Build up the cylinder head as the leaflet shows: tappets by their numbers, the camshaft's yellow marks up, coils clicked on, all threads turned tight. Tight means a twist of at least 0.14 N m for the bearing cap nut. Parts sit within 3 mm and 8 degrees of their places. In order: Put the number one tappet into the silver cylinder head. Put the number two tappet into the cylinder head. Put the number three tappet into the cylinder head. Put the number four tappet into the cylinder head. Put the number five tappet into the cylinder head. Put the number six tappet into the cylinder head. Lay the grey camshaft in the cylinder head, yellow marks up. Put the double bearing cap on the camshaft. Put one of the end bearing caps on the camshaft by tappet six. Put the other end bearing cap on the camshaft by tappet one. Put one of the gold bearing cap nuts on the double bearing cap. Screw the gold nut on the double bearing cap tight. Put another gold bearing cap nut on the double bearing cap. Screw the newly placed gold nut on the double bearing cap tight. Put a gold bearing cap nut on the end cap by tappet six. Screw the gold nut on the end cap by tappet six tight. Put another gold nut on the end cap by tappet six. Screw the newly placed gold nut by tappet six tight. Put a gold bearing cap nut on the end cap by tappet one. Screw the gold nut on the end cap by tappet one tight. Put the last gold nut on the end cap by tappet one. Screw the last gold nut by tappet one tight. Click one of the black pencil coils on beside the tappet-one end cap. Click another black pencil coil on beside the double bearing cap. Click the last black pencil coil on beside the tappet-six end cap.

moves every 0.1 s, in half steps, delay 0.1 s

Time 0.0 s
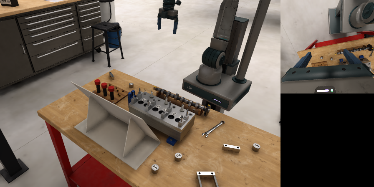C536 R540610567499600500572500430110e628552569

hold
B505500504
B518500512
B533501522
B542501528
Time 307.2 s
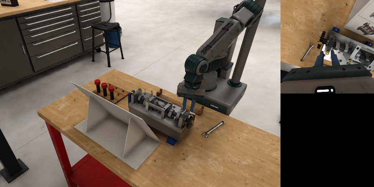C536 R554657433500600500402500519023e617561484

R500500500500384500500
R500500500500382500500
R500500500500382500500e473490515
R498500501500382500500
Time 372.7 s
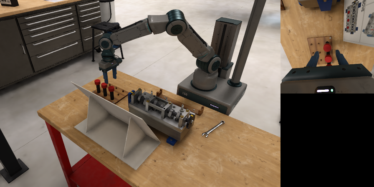C536 R456661502500600500439500421057e540577498

hold
hold
hold
hold
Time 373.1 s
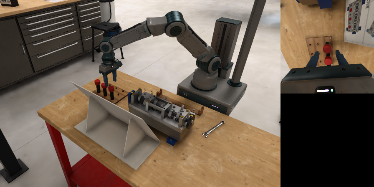C536 R456665502500600500439500421057e540578498

hold
hold
R500520500
R500540500
R499546498
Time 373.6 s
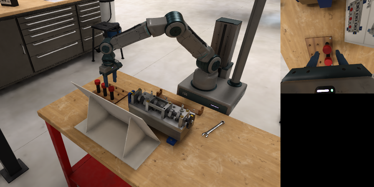C536 R456667502500600500439500421057e539578498

R498542501
R501534502
R500526500
R499514498
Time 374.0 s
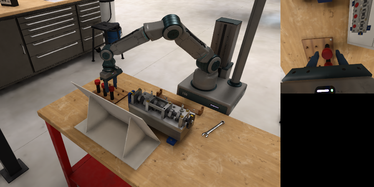C536 R456676503500600500439500421057e537581497

hold
hold
R502498499500500500460
R502500499500500500460
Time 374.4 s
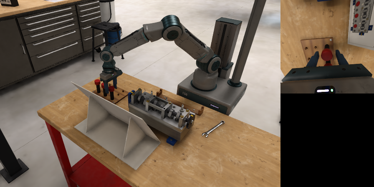C536 R456677502500600500439500421056e536582497

R500500500500500500460
R500500500500500500490
R500500500500500500490
R500500500500500500490
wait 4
R500474500
R500446500
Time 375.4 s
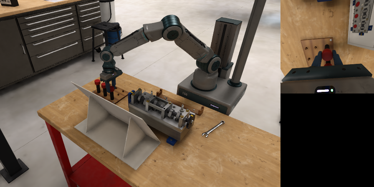C536 R456677502500600500439500421035e536582497

R501418502
R503402500
R509392495
R522394489e540466503
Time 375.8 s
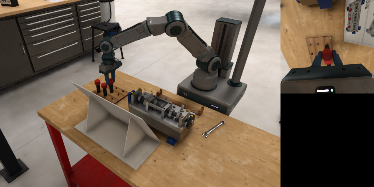C536 R456664503500600500439500421035e540577499

R541402480
R559414467
R574434460
R584454453
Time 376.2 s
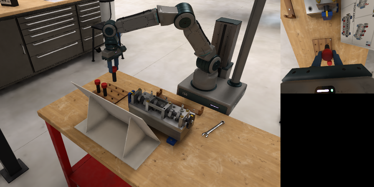C536 R464640498500600500439499421035e552568499

R591468449500500500500
R596476448
R597482447
R596484445
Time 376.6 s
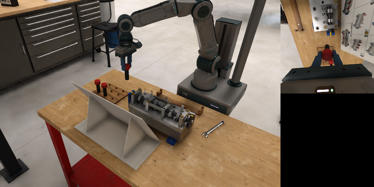C536 R484632487499600500439499421035e570558502

R596482445
R596482445
R596482445
R594484447
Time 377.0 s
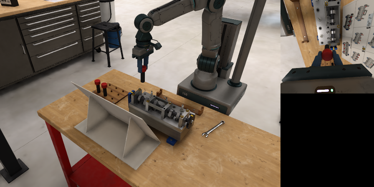C536 R505629475499600500439499421035e584552510

R596484448
R597482447
R596482445
R594488447
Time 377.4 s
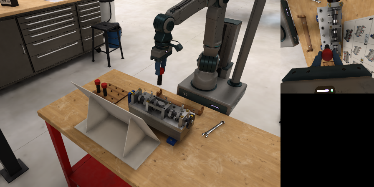C536 R526625464499600500439499421035e593549519

R593504448
R587524451
R565550462498498501500
R541568477
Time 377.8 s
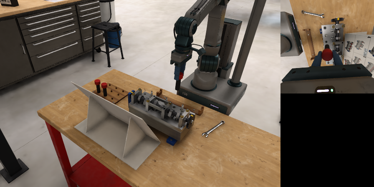C536 R546626453499600500439499421035e596548522

R521564490499500498500
R507548496
R502526499
hold
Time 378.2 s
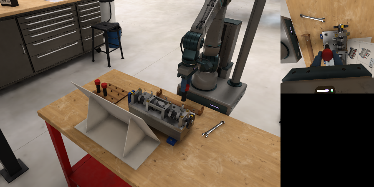C536 R552639449499600499440499420035e596549519

hold
hold
hold
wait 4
R500510500
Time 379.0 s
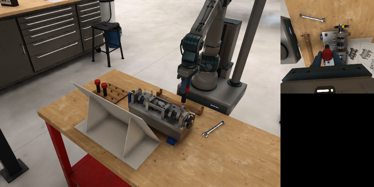C536 R552640449499600499440499420035e596549518

R500520500
R500526500
R498524501
R500522503
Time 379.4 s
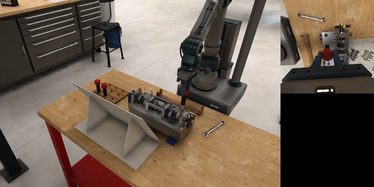C536 R552645449499600499440499420035e595549517

R500520500
R501512502
hold
hold
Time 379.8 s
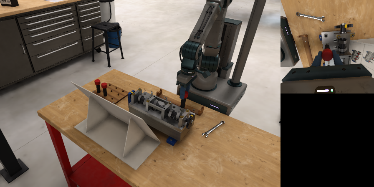C536 R552648449499600499440499420035e595549515

hold
hold
R500512500
R500526500
R500528500
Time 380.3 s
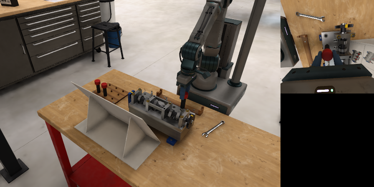C536 R552650449499600499440499420035e595549514

R500520500
R500516503
R500522503
hold
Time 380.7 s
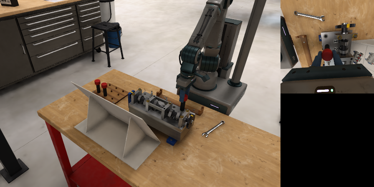C536 R552653449499600499440499420035e594550512

hold
R500516503
R500508503
R500500503
R500496503
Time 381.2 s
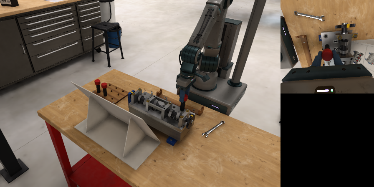C536 R552653449499600499440499420035e594550512

R500494503
hold
hold
R500494503500500500513
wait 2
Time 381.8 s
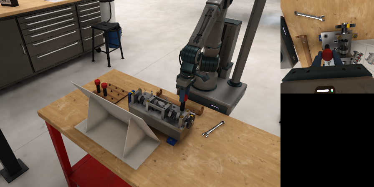C536 R552653449499600499440499420044e595550513

hold
hold
hold
R494472502
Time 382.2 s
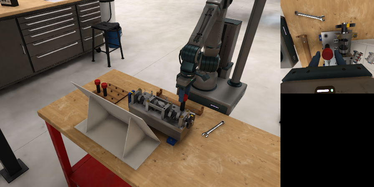C536 R552652449499600499439499420048e595550513

R484446509
R459446526
R432462541500500500508
R413484549
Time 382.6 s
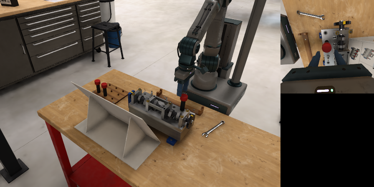C536 R548644452499600499440498420048e595549517

R407502555
R406510553
R406510553
R407510555
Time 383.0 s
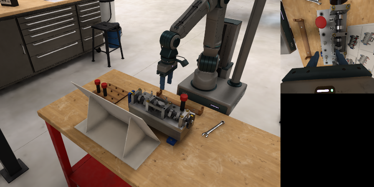C536 R528642463499600499440499420056e591550515

R407512555
R407512555e457518457
R407510555
R407510552
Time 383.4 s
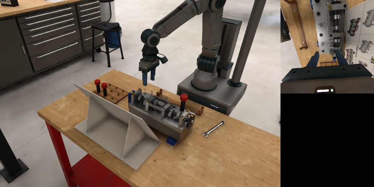C536 R508645475500600499439499420056e583553507

R406510556
R406512556
R407510555
R407510552
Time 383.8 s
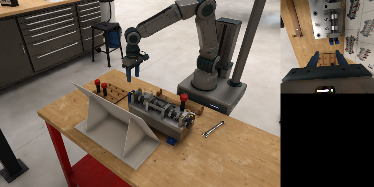C536 R487647487500600499440499420056e569558501

R407510552
R407512555
R407512555502500499500
R407516552
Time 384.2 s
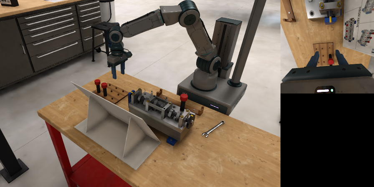C536 R467649499499600499440499420056e552568500

R410522549
R428538542
R450554531
R472556517
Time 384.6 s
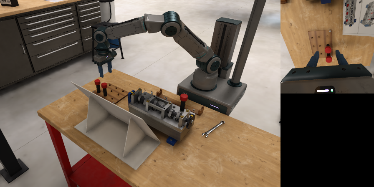C536 R448655510501600499439500420056e534581503

R488546508
R498526501
hold
hold
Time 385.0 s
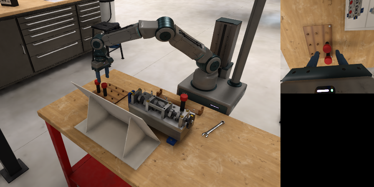C536 R444664512500600499439500420056e529586504

hold
hold
R500500500
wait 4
R500520500
R500538500
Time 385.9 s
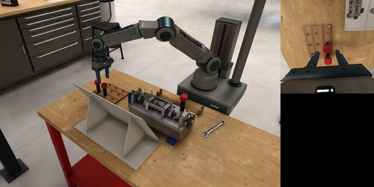C536 R444664512500600499439499420056e530586504

R498546501
R500542500
R500536500
R500526500
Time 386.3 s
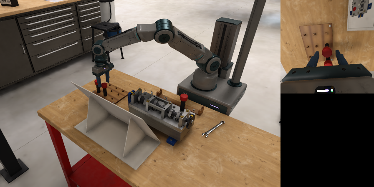C536 R444673512500600499439500420056e528589503

R500514500
hold
hold
R500500500500500500460
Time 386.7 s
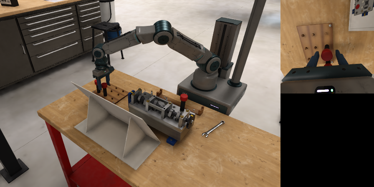C536 R444677512500600499439499420056e527590503

R500500500500500500460
R500500500500500500460
R500500500501500502490
R500500500501500502490
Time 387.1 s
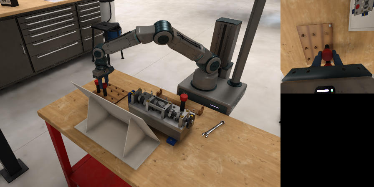C536 R444677512500600499439499420035e527590503

R500500500500500500490
hold
hold
hold
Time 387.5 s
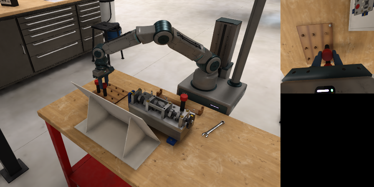C536 R444677512500600499439499420035e527590503

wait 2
R500474500
R503446500
R509418498
R515406492
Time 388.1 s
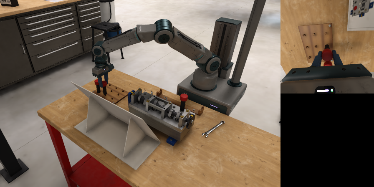C536 R444672512500600500439500420035e528588503

R527402485
R544408477
R562420467
R575434461e575442482
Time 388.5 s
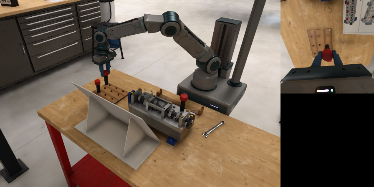C536 R450652509499600500440499420035e537578503

R584450456
R588462452
R591468452
R593470451499500498500
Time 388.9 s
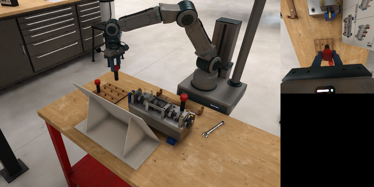C536 R465641500499600500440499420035e555565501

R593472448
R591472449500500500500
R591472449
R591472449
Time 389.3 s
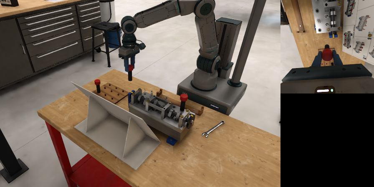C536 R488634488499600499440499420035e573556505

R591472449499500498500
R591472449
R594474450
R591478449
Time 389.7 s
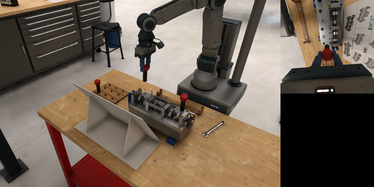C536 R505629479499600499440499420035e586551514

R590494451
R587516453
R565542465
R541560477
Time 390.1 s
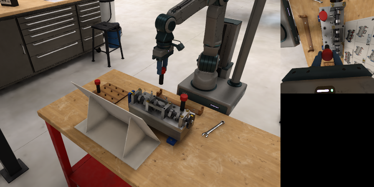C536 R528627467499600499440499420035e594549522

R519562489
R507548496498500501500
R503526500
hold
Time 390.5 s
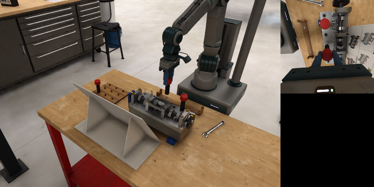C536 R533639463499600499440499420035e593549520

hold
hold
hold
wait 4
R498510501
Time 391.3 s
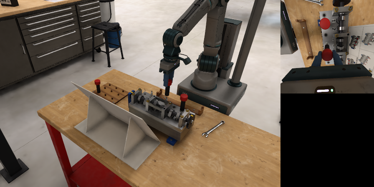C536 R534641464499600499440498420035e593549520

R498520501
R500524500
R500524500
R500522500
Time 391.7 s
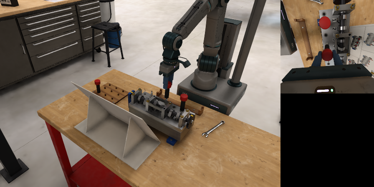C536 R533645464499600499440498420035e593549519

R500520500
R500512500
hold
hold
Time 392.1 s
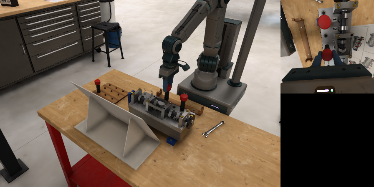C536 R533649463499600498440498420035e592549516

R500512500
R500526500
R500528500
R500520500
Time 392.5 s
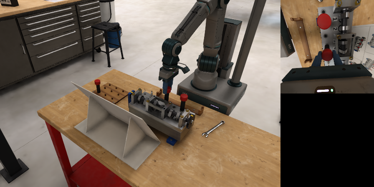C536 R533652463499600499440498420035e591550515

R500516500
R500522500
R500522500
hold
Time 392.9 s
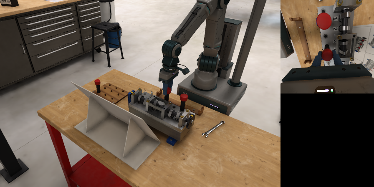C536 R533653463499600498440498420035e591550514

hold
R500514500
R500508500
R500500500
R500494500
hold
